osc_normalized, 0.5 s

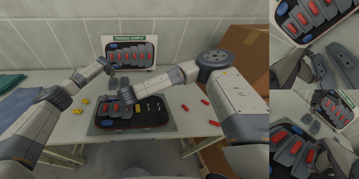R 476 18 73, 0 0 -100, 100 -2 0, 60, tips 15 8 124, 24 83 125, 6 83 125, -10 41 57, -22 41 51. L 778 140 65, 0 0 -100, -100 -3 0, 72, tips 15 -3 125, 24 -90 125, 6 -90 125, -10 -40 66, -22 -39 60. Base. Head -4 44. Camera 132 -6 536, 72 -5 -69, -7 -100 0

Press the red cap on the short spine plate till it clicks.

[-0.213, 0.006, -0.005, 0.000, 0.000, 0.000, -0.31, -0.001, 0.007, 0.000, 0.000, 0.000, 0.000, 0.000, 0.000, 0.000, 0.000, 0.000, 0.032, 0.000, -0.003, 0.029, 0.000, 0.000, 0.000, 0.000, 0.000, 0.000, -0.51, 0.000, 0.000, 0.000, 0.000, 0.000, 0.000, 0.000, 0.000, 0.000, 0.000, 0.000, 0.000, 0.000, 0.000, 0.000, 0.000, 0.000, 0.000, 0.000, 0.000]
